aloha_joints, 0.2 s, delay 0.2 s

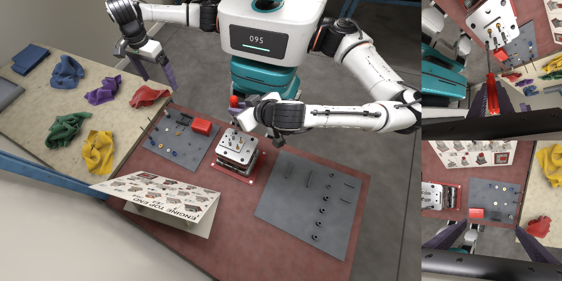R joints 114 59 -81 108 -68 114 -125, 383 -285 359, 0 0 -100, 0 -100 0, 128. L joints 92 43 -77 102 135 -75 -56, 368 21 327, -33 -67 -66, 90 -44 -1, 23. Torso joints 380. Base. Camera 724 209 866, -35 -34 -88, -47 87 -15
[1.605, 0.744, -1.350, 1.779, 2.350, -1.317, -0.984, 0.18, 1.991, 1.028, -1.412, 1.881, -1.179, 1.983, -2.188, 1.00, 0.380, 0.000, 0.000, 0.000]

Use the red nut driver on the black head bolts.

[1.588, 0.744, -1.354, 1.779, 2.338, -1.309, -0.995, 0.12, 1.991, 1.029, -1.412, 1.882, -1.179, 1.982, -2.188, 1.00, 0.380, 0.000, 0.000, 0.000]
